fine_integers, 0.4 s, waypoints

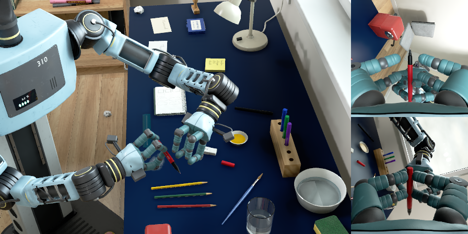R 499 114 249, 25 97 5, 25 -12 96, 3, tips 19 -9 107, 19 11 108, -19 10 108, -19 -10 108. L 560 99 234, 11 -90 -42, 17 -40 90, 26, tips 19 21 109, 19 -21 109, -19 -22 109, -19 22 109. Camera 1162 -536 1150, -52 54 -66, 74 67 -4
49856,11412,24884,-5653,-20778,-22684,299,1857,-865,10722,1857,1054,10780,-1857,981,10753,-1857,-954,10791,55985,9912,23419,19952,2375,6,2599,1874,2095,10876,1857,-2124,10856,-1857,-2178,10872,-1857,2192,10884

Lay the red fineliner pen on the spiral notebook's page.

49872,11419,24922,-5650,-20778,-22686,0,1858,439,9691,1857,-926,8887,-1857,-1003,8719,-1857,1022,8862,56248,7907,22686,19797,2322,33,2587,1874,2108,10845,1857,-2174,10857,-1857,-2180,10878,-1857,2185,10894
